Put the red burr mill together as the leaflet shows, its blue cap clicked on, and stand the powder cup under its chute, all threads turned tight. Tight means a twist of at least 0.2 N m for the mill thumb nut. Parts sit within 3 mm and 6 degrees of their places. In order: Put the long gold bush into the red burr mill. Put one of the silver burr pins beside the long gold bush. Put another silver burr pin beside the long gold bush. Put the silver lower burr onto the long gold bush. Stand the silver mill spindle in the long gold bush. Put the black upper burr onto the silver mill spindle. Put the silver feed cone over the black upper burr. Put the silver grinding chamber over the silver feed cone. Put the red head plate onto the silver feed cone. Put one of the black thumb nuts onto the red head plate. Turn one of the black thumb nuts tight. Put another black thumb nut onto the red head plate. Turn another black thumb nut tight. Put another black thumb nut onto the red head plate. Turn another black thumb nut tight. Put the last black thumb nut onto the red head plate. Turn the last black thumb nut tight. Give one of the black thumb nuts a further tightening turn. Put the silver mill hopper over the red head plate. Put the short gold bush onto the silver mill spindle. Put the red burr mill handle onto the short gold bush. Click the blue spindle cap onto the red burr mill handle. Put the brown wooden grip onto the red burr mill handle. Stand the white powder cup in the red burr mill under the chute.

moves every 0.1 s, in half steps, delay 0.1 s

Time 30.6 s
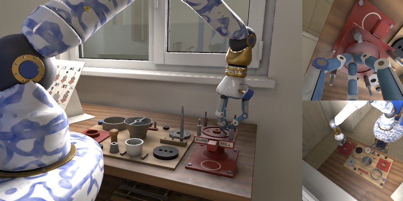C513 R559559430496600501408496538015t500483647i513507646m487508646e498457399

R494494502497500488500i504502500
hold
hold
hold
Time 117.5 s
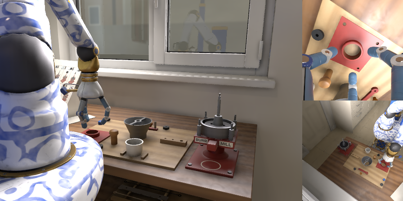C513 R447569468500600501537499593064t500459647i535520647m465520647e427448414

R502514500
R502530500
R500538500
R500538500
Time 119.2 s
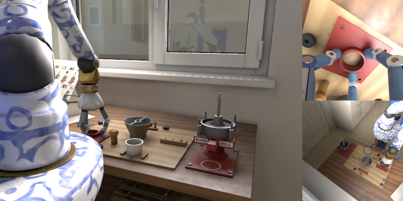C513 R447579468500600501537499593047t500468646i527516646m473516646e428454420

Rt500526488m532480481
hold
Ri468482482
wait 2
R502478500
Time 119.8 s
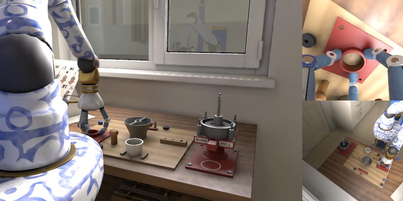C513 R447579468500600501537499593047t500469646i527516646m473517646e428454420

R504454500
R514428495
R525412492
R541406487m531478481
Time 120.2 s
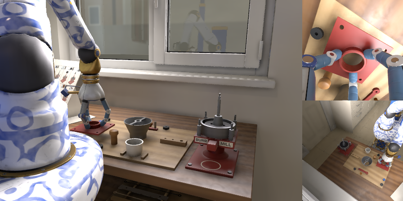C513 R450565467500600501537499593047t500469646i527516646m473517646e430446412

R555412482
R567420479e525466458
R574426476
R580436476
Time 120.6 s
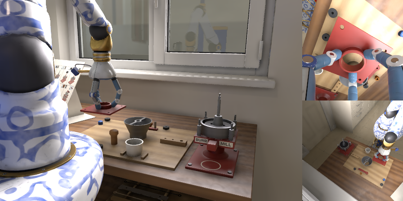C513 R466546461500600501537499593047t500469646i526516646m473516646e436438402

R588442473
R592448471
R592454471500502500500
R594458470
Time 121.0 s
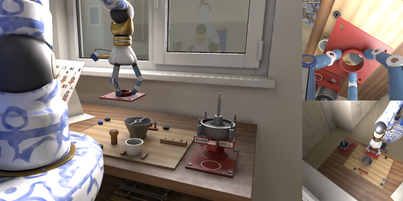C513 R483537456500600501538499593047t500469646i526516646m472516646e444434397

R596462468
R596468468498502498500
R598472468e527508512
R600476468
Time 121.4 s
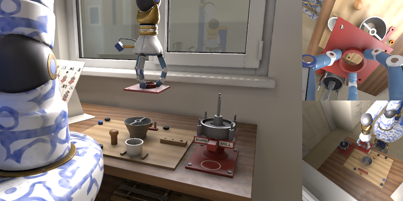C513 R504530448500600501539499592047t500469646i526516646m472516646e451435397

R600478468
R600482468
R600486468
R600492468
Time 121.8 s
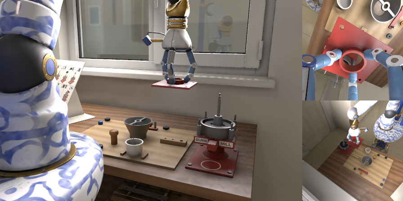C513 R526526441500600500539500592047t500469646i526516646m472516646e460438401

R600496468
R598502468500502498500
R592512469e560536521
R568526477
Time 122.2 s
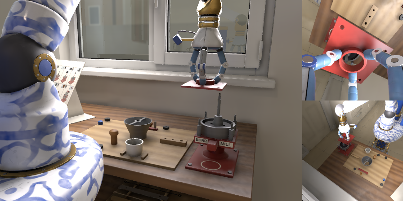C513 R549527434500600500540500592047t500469646i526516646m472516646e474445405

R543542487
R520562494
R506574498
R498568500
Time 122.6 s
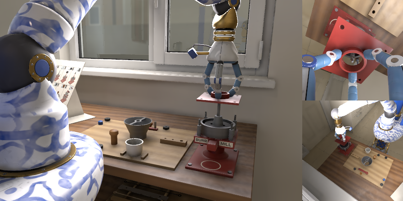C513 R553541433501600500540500592047t500469646i526516646m472516646e480451409

R498550500
R498524500
hold
hold
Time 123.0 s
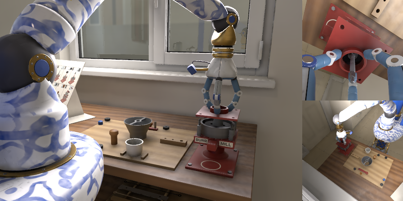C513 R553546433501600500540500592047t500469646i526516646m472516646e481452410

R500498500
R500500500
R500502500
R498504500
R498506500
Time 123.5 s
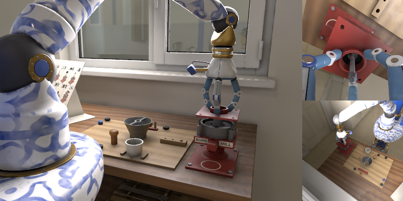C513 R553547433501600500540500592047t500469646i526516646m472516646e481453410

R498508500500502500500
R500508500
R500508500
R500508498
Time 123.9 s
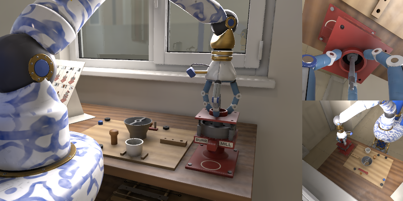C513 R553549433501600500540500591047t500469646i526516646m472516646e482453411

R500508498
R500508500
R500508500
R500508500
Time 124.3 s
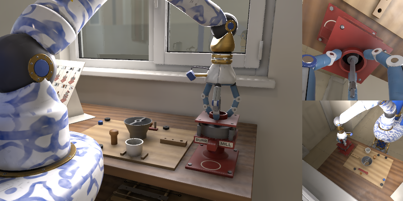C513 R553551433501600500540500591047t500469646i526516646m472516646e482454411

R500508500
R500508500
R500508500
hold
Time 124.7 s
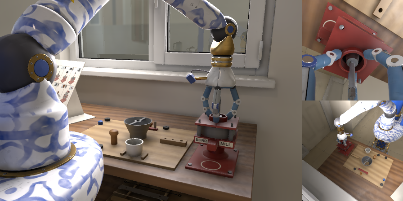C513 R553553433501600500540500591047t500469646i526516646m472516646e483455412

R498502498t500520492i476485488m525483487
Rt500507498i491495497m509494497
R500500500t500499500i500500501m500500501
R500500500t500499500i501501500m499500500
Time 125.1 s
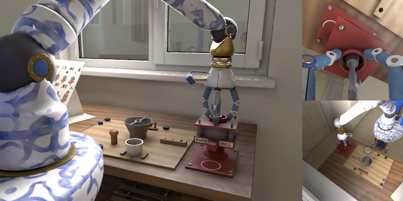C513 R553553433501600500540499591051t500466646i528517646m471517647e483455411

Rt500499500i501501500m499501500
Rt500498500i501501500m498501500
Rt500495500i505503500m495503500
Rt500494500i507503500m495503500
Rt500496500i508503500m494503500
Ri506503500
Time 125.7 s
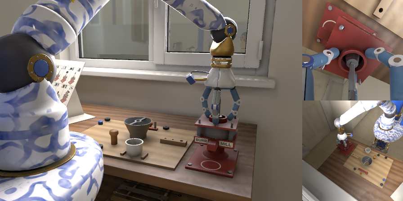C513 R553553433501600500540499591061t500461646i533519646m467519646e483455411

Ri505502500m496502500
R500496500
R500478500e490494501
R498454500i498499500m501499500
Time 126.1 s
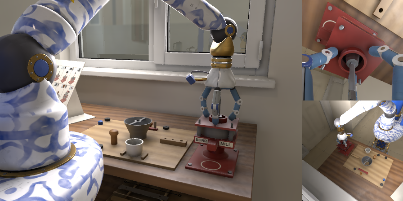C513 R553553433501600500540500591068t500460646i538521646m463521646e482454411

R494426500500498500500m502499500
R486408501t500502500
R462410505500494500500t500507500i494497500m506497500
R435426509500488500500t500511500i490494500m510494500
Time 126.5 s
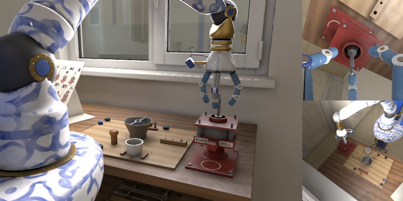C513 R550536433501600500539499592065t500461646i536520646m464521646e475446406

R413454511500482500500t500511500i490494500m510494500
R399480512500478502500t500504500i490495500m510494500
R391500513498476502500t500504500i496498500m504498500e435464465
R391514513498474502500i496498500m504498500
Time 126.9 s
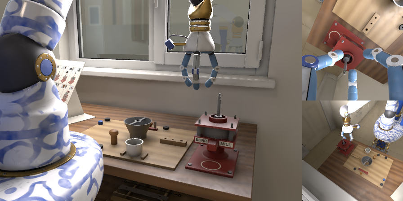C513 R528528436502600501524498597040t500472646i524514646m476514646e461436398

R389526513498472502500i497498499m503498499
R393532513498472502500t500508497i490494496m511494496
R395536512500474500500t500501500i499499500m502499500
R395540512500474502500t500505499i494497498m506496498
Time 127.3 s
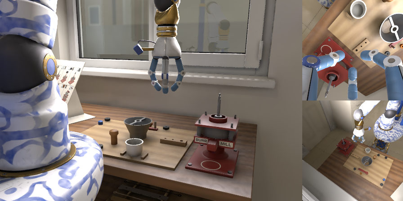C513 R507534438501600501506499600027t500478645i519511644m482510645e452432390

R396542510500472502500t500496502i504502502m495503502
R399544512500472502500i503502502
R400546510498474502500
R401550512500474502500
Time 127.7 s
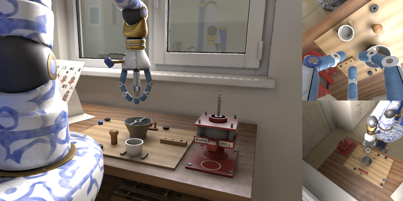C513 R482545441501600501483499599033t500475646i521512646m479512646e447431389

R403552512500474500500
R404552510500474500500e468510527
R402554510500474502500e464514531
R405556512500478502500
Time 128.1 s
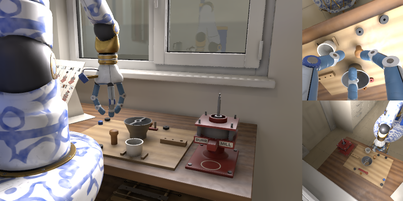C513 R461557444501600500464500593035t500474647i522513647m478513646e440433394

R409556511500484502500
R416554509502488502500
R434546507
R458532505500498502500
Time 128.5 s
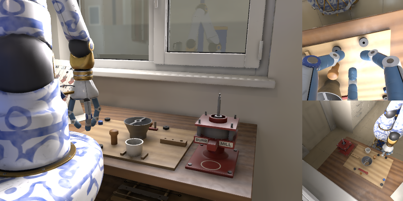C513 R444568446501600501455500590035t500474647i522513647m478513646e433438402

R478518502
hold
hold
hold
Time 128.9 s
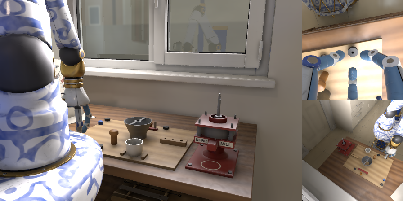C513 R440571446500600501455500589035t500474647i522513647m478513646e432439404

R500514502
R500530502
R502538502
R502536500
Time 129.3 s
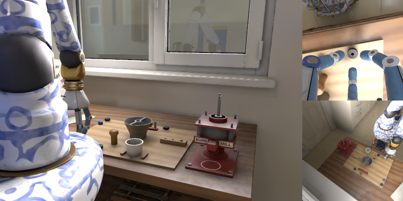C513 R440576447500600500455500589035t500474647i522513647m478513646e432443409

R500528500
R500518500
R500508500
hold
